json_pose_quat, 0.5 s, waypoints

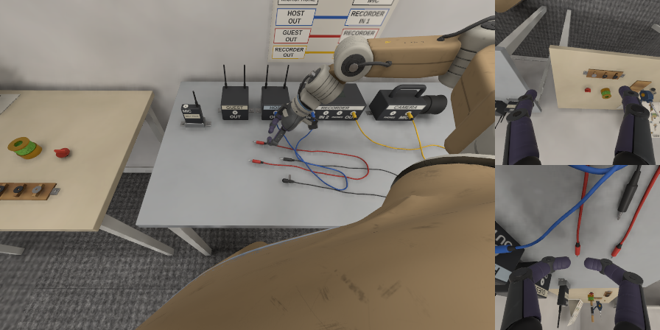R 411 -303 45, 31 36 -88, -76 65 0, 18, tips 0 -18 130, 0 17 131. L 410 421 199, 47 -17 -87, 35 94 0, 126, tips 0 75 146, 0 -74 147. Base. Head -29 57. Camera 80 -34 525, 47 -27 -84, -49 -87 0
{"right": {"position": [0.411, -0.303, 0.045], "rotation": [0.224, -0.406, 0.880, 0.103], "gripper": 0.018, "thumb": [0.000, -0.018, 0.130], "index": [0.000, 0.017, 0.131]}, "left": {"position": [0.410, 0.421, 0.199], "rotation": [0.253, 0.170, 0.951, -0.046], "gripper": 0.126, "thumb": [0.000, 0.075, 0.146], "index": [0.000, -0.074, 0.147]}, "base": [0.000, 0.000, 0.000], "head": [-0.514, 0.999]}

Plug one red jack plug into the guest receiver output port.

{"right": {"position": [0.424, -0.286, 0.016], "rotation": [0.227, -0.405, 0.879, 0.106], "index": [0.000, 0.018, 0.131]}, "left": {"rotation": [0.254, 0.170, 0.951, -0.045]}}
